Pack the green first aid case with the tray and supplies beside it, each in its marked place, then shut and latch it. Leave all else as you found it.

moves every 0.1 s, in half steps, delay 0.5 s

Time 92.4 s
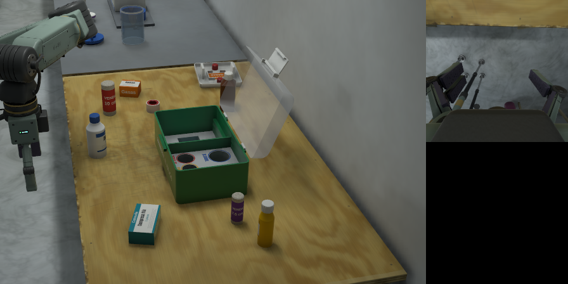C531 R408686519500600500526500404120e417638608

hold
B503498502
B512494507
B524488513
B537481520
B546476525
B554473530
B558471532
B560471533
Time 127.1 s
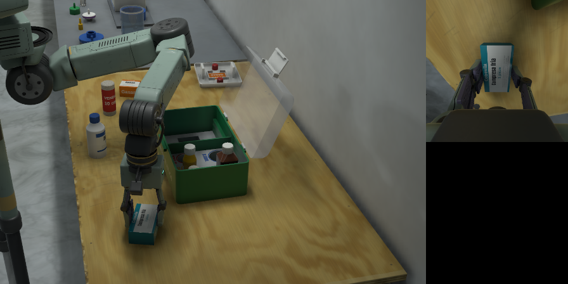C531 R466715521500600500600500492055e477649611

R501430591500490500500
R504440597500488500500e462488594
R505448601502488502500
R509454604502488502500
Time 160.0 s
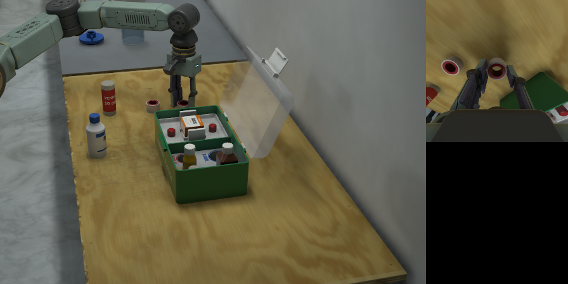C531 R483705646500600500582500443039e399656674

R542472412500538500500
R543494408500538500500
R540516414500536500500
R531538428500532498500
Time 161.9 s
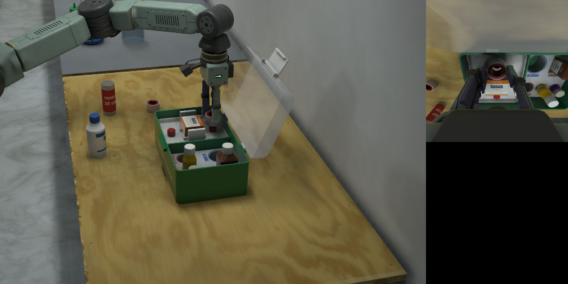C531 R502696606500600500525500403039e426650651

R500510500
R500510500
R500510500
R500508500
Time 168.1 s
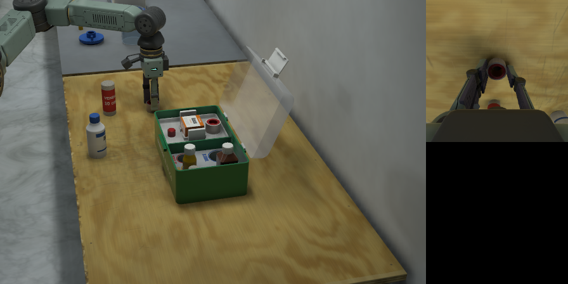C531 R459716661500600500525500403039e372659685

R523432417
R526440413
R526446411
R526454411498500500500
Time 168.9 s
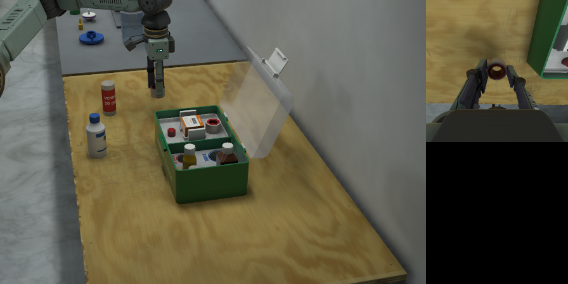C531 R465692637500600501525501403039e386645678

R527516405
R522532421
R516544442
R507544471e518508489
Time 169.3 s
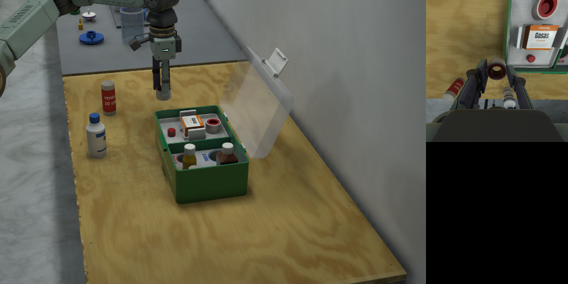C531 R471685617500600500525500403039e399640670

R502532490e506508499
R500516498
R500506500
hold
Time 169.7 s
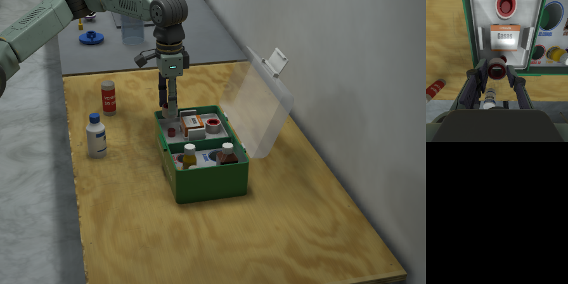C531 R476691600500600500525500403039e411641662

hold
hold
hold
hold
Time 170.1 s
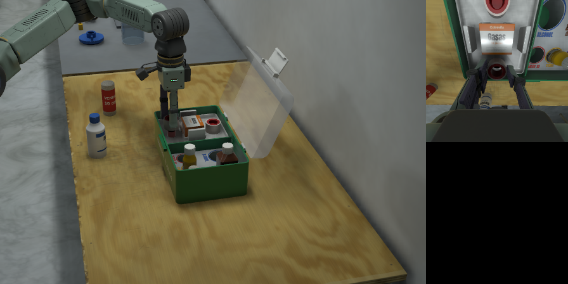C531 R476696599500600500525500403039e412642662

R500502500
R502504498
R502508498502500500500
R502508498
R500510500
R500510500
R500510500
R500510500
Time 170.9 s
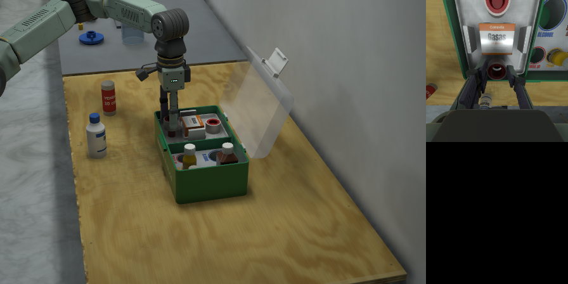C531 R476696599500600500525500403039e412642662

R500510500
R500510500
R500510500
R500510500
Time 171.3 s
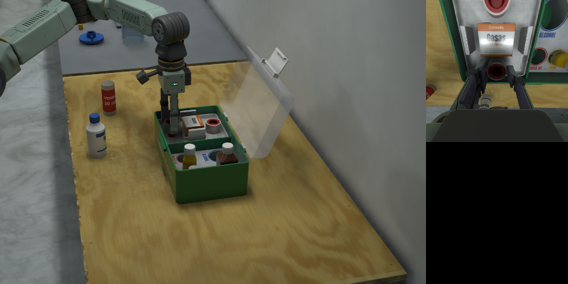C531 R476698599500600501525501403039e412643662

R500508500
hold
hold
R500502500500500500509
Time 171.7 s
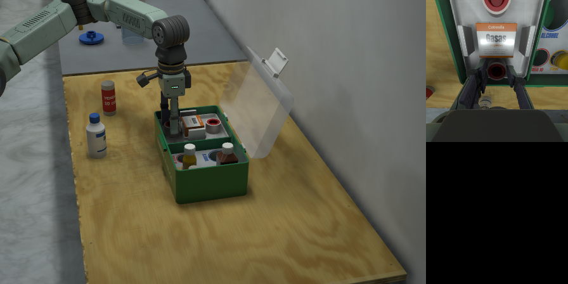C531 R476700599500600501525501403039e413644662

hold
hold
hold
hold
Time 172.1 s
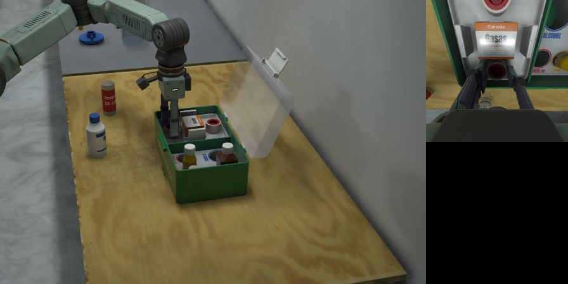C531 R476701599500600501525501403039e413644662

hold
R500472502
R495446505500500500512
R480426523500498500500
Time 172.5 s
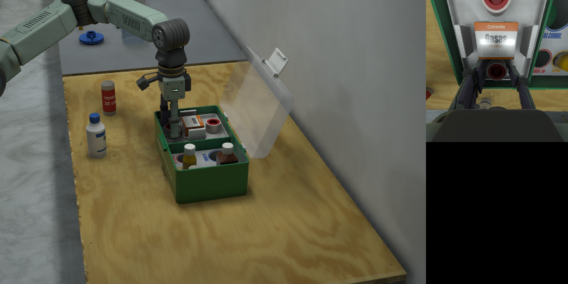C531 R476702599500600501525501403048e413644663

R460426542500496500500
R442436563500494500500
R432450573500494500500
R429466581500492502500
R426472586500492502500
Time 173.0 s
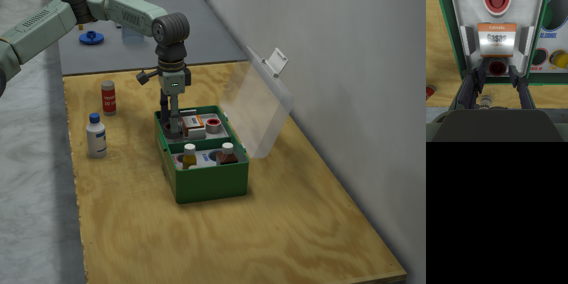C531 R476695600500600501525501403048e410640663

R425480588500492502500
R425486590500492502500e394508536
R425492590500492502500
R425498592500492502500
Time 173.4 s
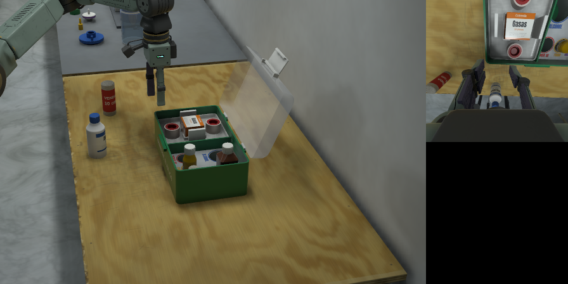C531 R464682613501600501529500404057e394637672

R427506591500492500500e395524518
R429514589500492500500e386504504
R438526576500494502500e401504498
R448536562502496502500e425516499
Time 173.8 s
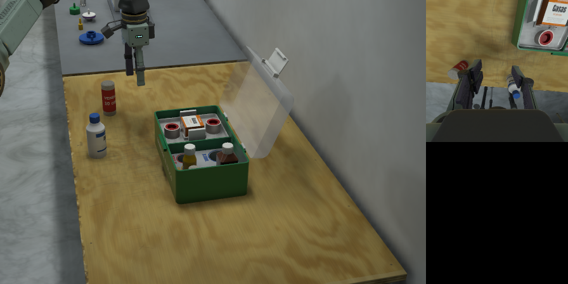C531 R448678631500600500535500406060e372639680

R471540537e457524502
R487532518
R495518503
hold
